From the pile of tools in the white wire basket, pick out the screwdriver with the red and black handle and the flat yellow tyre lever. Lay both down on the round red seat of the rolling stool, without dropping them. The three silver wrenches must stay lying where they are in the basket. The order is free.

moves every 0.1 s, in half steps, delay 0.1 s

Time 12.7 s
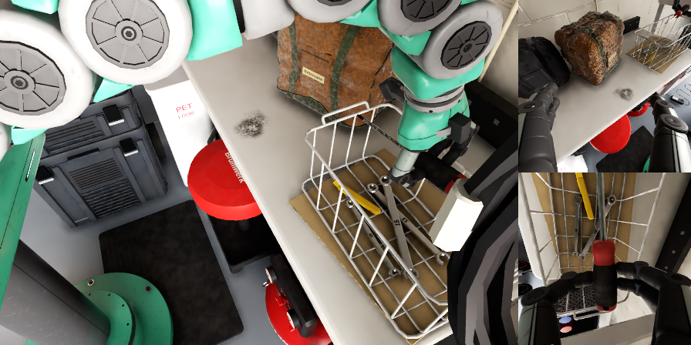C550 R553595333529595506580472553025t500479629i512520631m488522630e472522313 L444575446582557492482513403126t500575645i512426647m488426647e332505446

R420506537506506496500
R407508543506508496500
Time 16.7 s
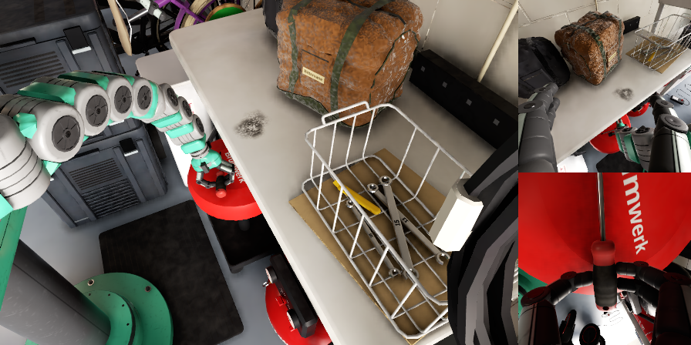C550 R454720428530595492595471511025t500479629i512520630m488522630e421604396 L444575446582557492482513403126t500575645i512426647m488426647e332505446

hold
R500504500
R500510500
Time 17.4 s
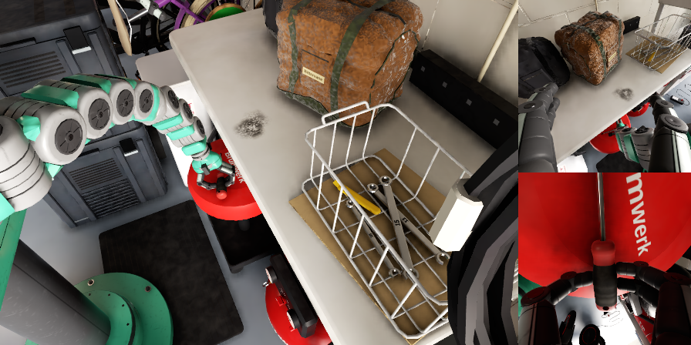C550 R454722428530595492595471511025t500479629i512520630m488522630e421606396 L444575446582557492482513403126t500575645i512426647m488426647e332505446

R500500500
R500498500
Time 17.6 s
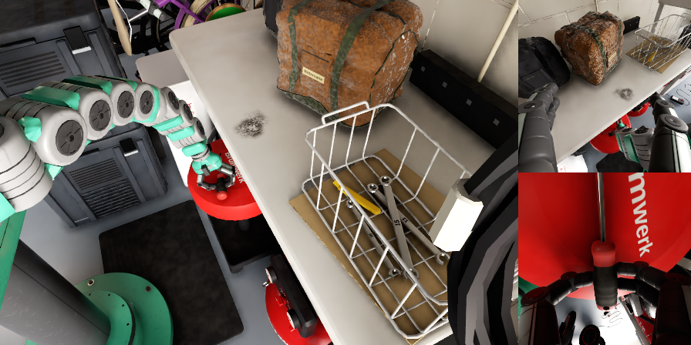C550 R454723428530595492595471511025t500479628i512521630m488522630e421607396 L444575446582557492482513403126t500575645i512426647m488426647e332505446

hold
hold
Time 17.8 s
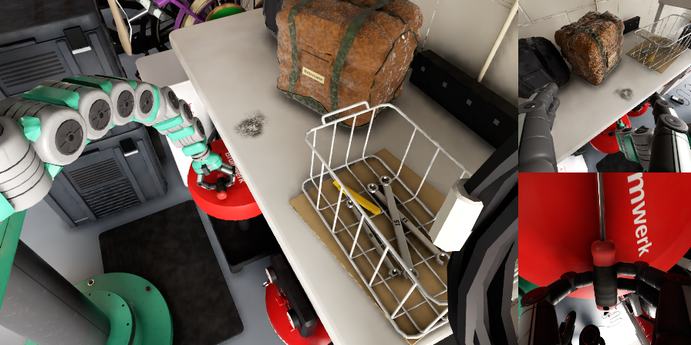C550 R454722428530595492595471511025t500479629i512520630m488522630e421606396 L444575446582557492482513403126t500575645i512426647m488426647e332505446

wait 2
R500498500t500508497i500493496m500492497
Rt500503499i500497499m500497499
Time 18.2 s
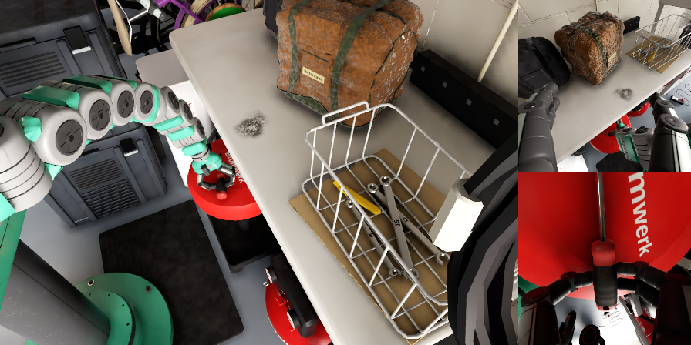C550 R454723428530595492595471511025t500479629i512520630m488522630e421606396 L444575446582557492482513403126t500575645i512426647m488426647e332505446

R500498500t500499500i500501500m500501500
R500496500t500499500
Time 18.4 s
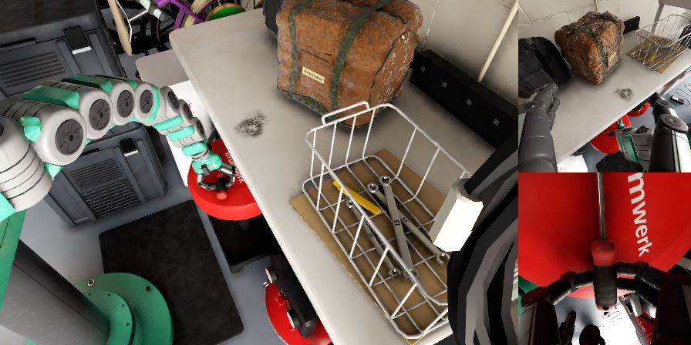C550 R454722428530595492595471511026t500478629i512521630m488522630e421606396 L444575446582557492482513403126t500575645i512426647m488426647e332505446

Rt500498500i500502500m500502500
Rt500498500i500502500m500502500
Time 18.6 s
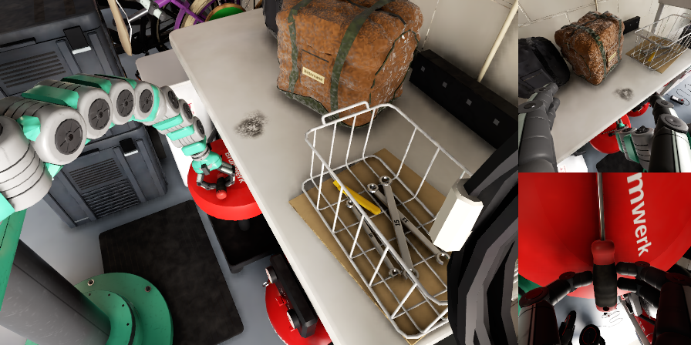C550 R454722428530595492595471511029t500477629i512522630m488523630e421606396 L444575446582557492482513403126t500575645i512426647m488426647e332505446

Rt500494501i500505500m500505500
Rt500494500i500505500m500505500
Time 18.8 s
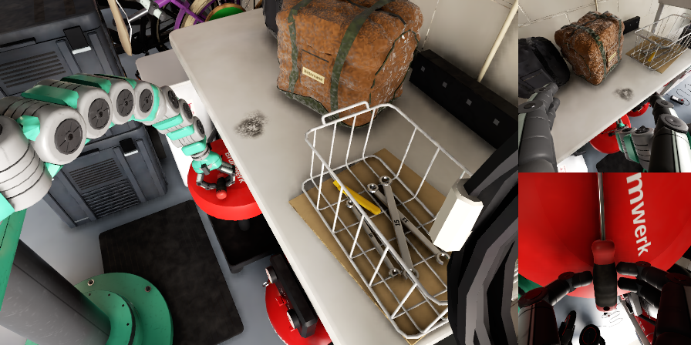C550 R454722428530595492595471511031t500476629i512523630m488524630e421606396 L444575446582557492482513403126t500575645i512426647m488426647e332505446

Ri500505500m500503500
R500486500
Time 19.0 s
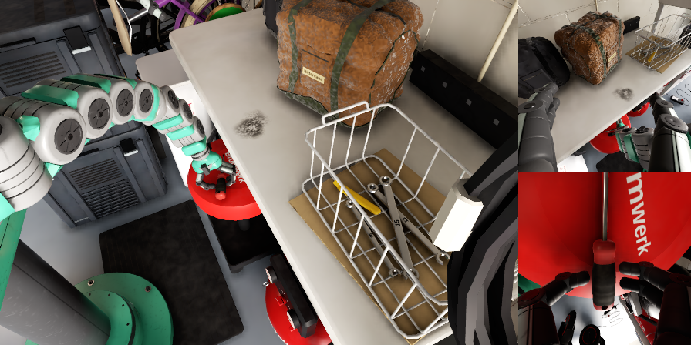C550 R454722428530595492595471511038t500471630i512526630m488528630e421606396 L444575446582557492482513403126t500575645i512426647m488426647e332505446

R499468497
R496448489503500497500e488444488
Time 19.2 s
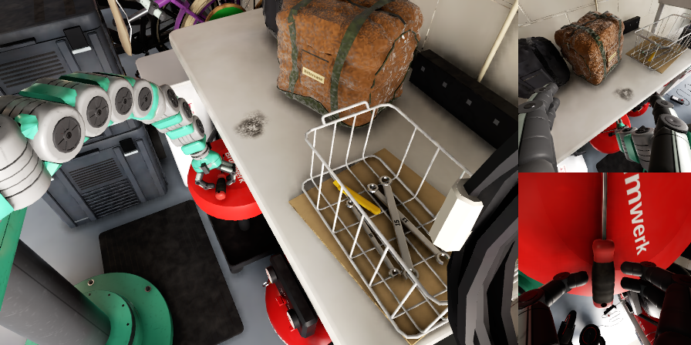C550 R454720428530595492595471511041t500470629i512528630m488528630e421605396 L444575446582557492482513403126t500575645i512426647m488426647e332505446

R494436480508498497500
R492434473512498497500
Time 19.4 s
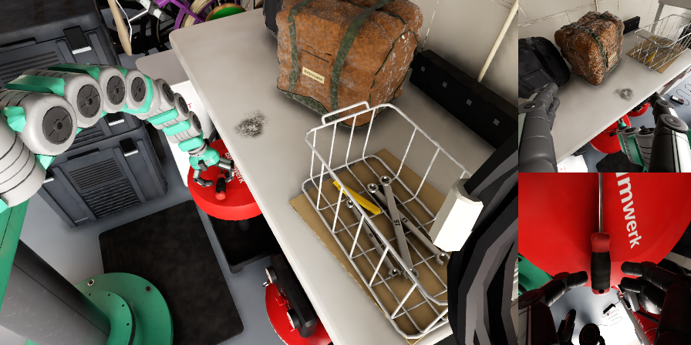C550 R453714426532595494594469511041t500470629i512528630m488528630e419599395 L444575446582557492482513403126t500575645i512426647m488426647e332505446

R490440463513498495500
R489446456516498494500
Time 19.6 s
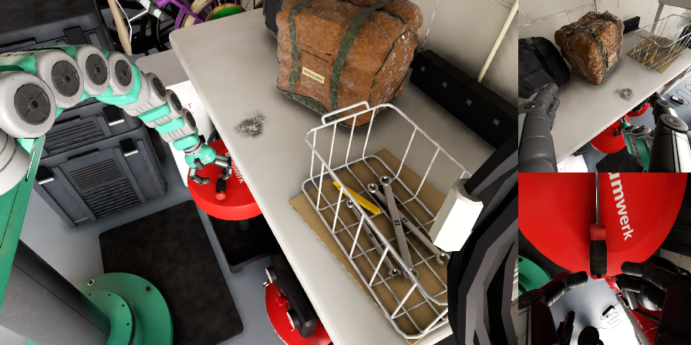C550 R452707423533594499594467510041t500470629i512529630m488528630e416590394 L444575446582557492482513403126t500575645i512426647m488426647e332505446

R489450454516498494500
R492444453516496494500
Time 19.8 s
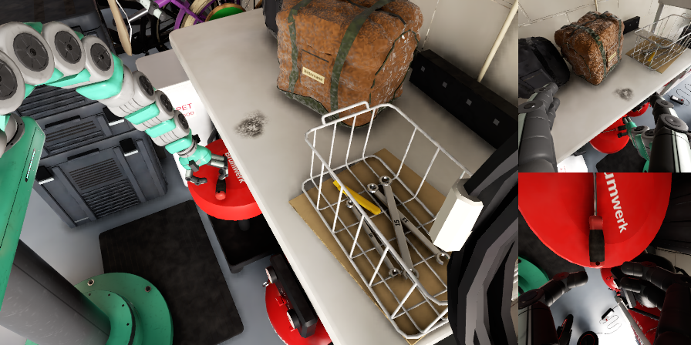C550 R451701418536593505593464509041t500470629i512529630m488528630e409582392 L444575446582557492481513403126t500575645i512426647m488426647e332505446

R492436453517494492500
R494430449517494492500
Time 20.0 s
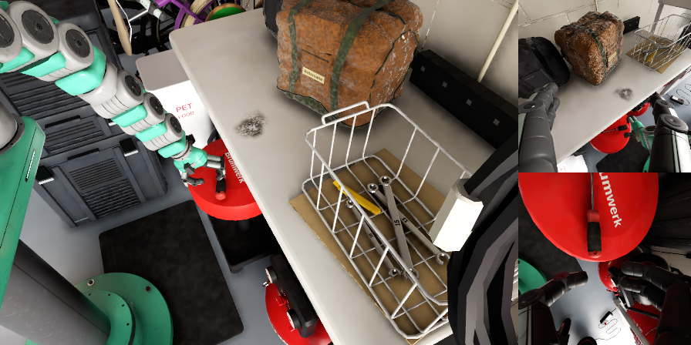C550 R450695413538592512592461508041t500470629i512529630m488528630e403576391 L444575446582557492481513403126t500575645i512426647m488426647e332505446

R498422445514494493500
R504404441514492493500
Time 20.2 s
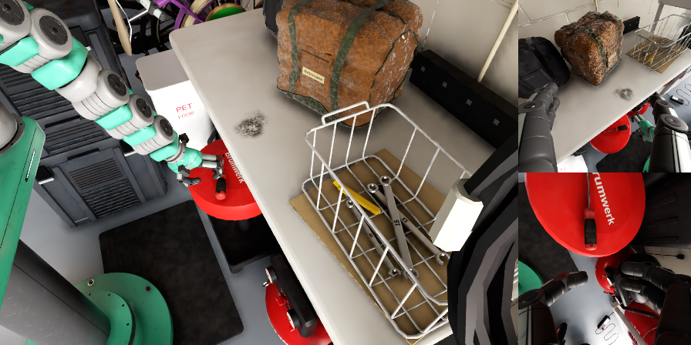C550 R450687408540589519590458508041t500470629i512529630m488528630e396569389 L444575446582557492481513403126t500575645i512426647m488426647e332505446

R510392441513490495500t500505500i500495500m500495500
R519386447507488499500
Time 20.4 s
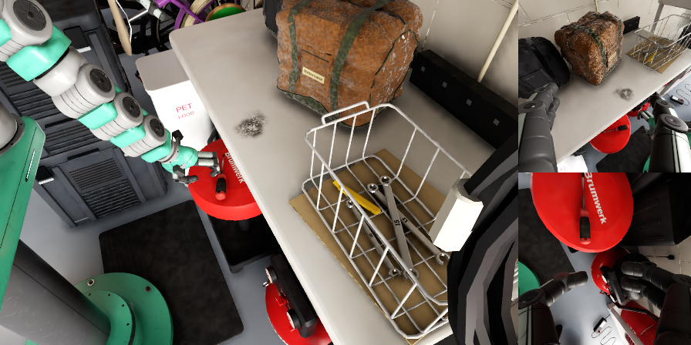C550 R450676401542587525589455508041t500470629i512529630m488528630e393561385 L444575446582557492481513403126t500575645i512426647m488426647e332505446

R528382456502486501500t500502500i500499500m500499500
R539382467496484500500t500504499i500498499m500498499
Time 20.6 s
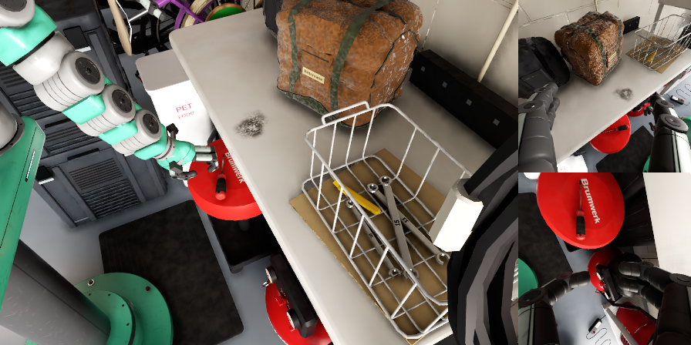C550 R453664396541586530588454511034t500474629i512525630m488524630e396549378 L444575446582557492481513403126t500575645i512426647m488426647e332505446

R543388471493484501500t500501500i500499500m500499500
R547400477490486502500t500502499i500496499m500496499
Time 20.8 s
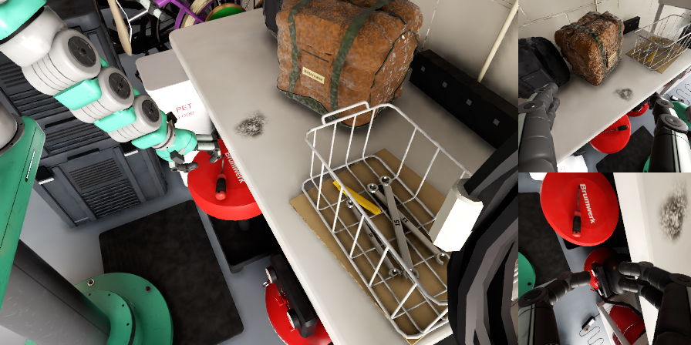C550 R456651393539587531587455517033t500475629i512525630m488525630e402536369 L444575446582557492482513403126t500575645i512426647m488426647e332505446

R548410480490488502500t500499501i500499501m500499501
R554412480491488500500t500502500i500498500m500498500
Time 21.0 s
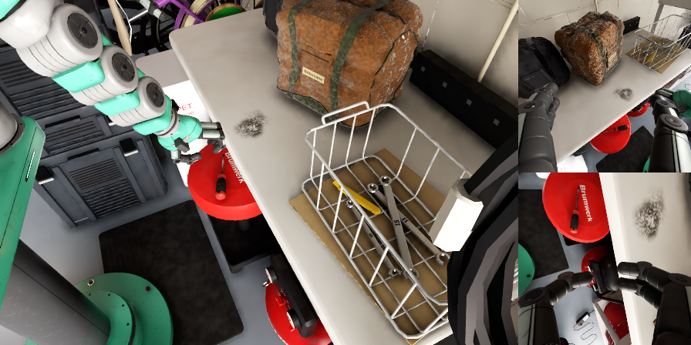C550 R460641390536588530587456523030t500476629i512523630m488523630e410524358 L444575446582557492482513403126t500575645i512426647m488426647e332505446

R560414478489488500500t500500501i500501501m500501501
R566416474489488500500e557456405
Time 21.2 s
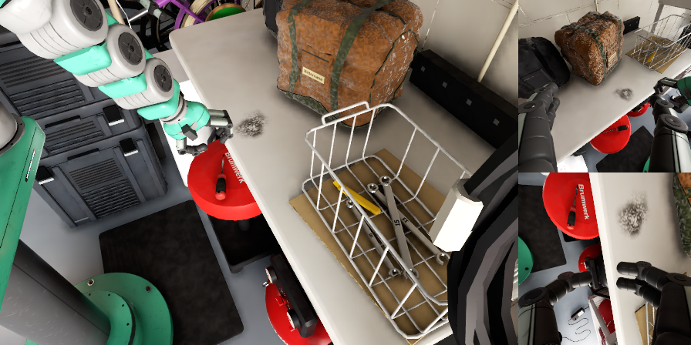C550 R466632388535589529586457529030t500476629i512523630m488522630e418516347 L444575446582557492482513403126t500575645i512426647m488426647e332505446

R577412473487486499500
R588412468486486498500
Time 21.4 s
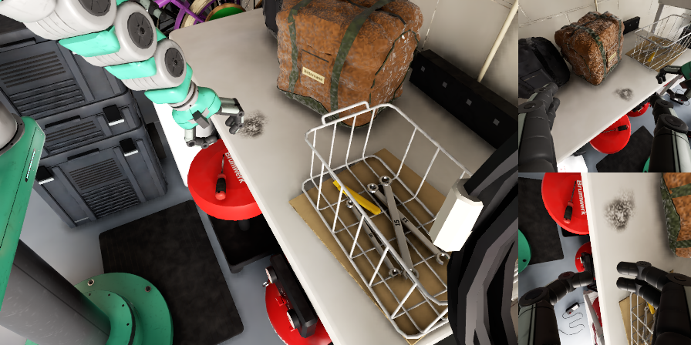C550 R473623385533590528584459534030t500476630i512523631m488523631e425512336 L444575446582557492482513403126t500575645i512426647m488426647e332505446

R598418464486486498500
R606432463486486498500
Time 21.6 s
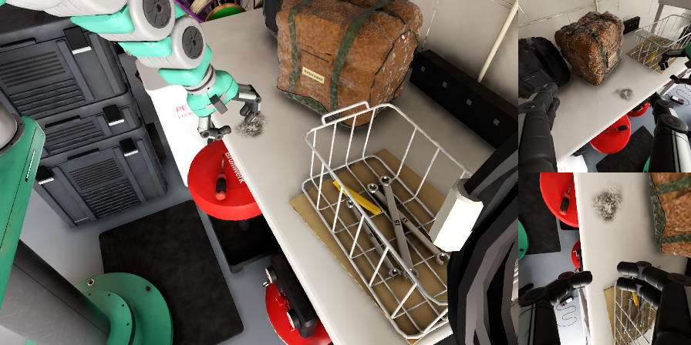C550 R483613382532591525582460541031t500476630i512524631m488523631e431509327 L444575446582557492482513403126t500575645i512426647m488426647e332505446

R613446460484486502500e548504495
R614460463485486504500e548504525
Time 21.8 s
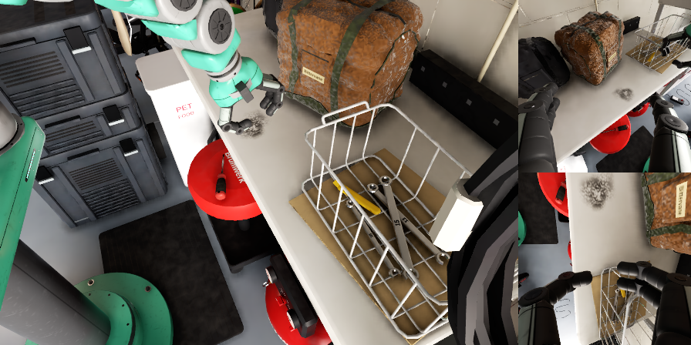C550 R494607377530593522580463548031t500476630i512524631m488523631e436509320 L444575446582557492482513403126t500575645i512426647m488426647e332505446

R605474469486486507500e552512540
R596488474488486508500e555524548
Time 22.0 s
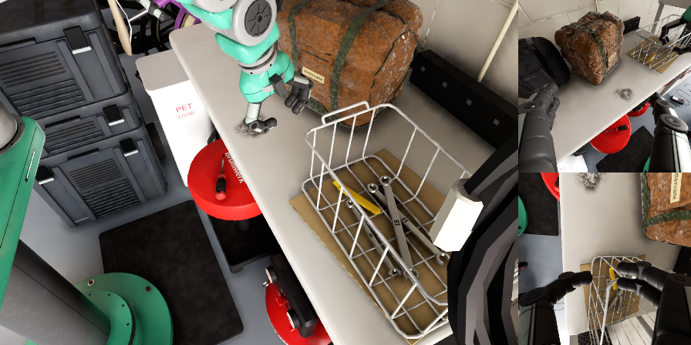C550 R506603373526595520578468554031t500476630i512524631m488523631e442510322 L444575446582557492482513403126t500575645i512426647m488426647e332505446

R588498479490486509500e558532547
R575512483492488509500e561542544
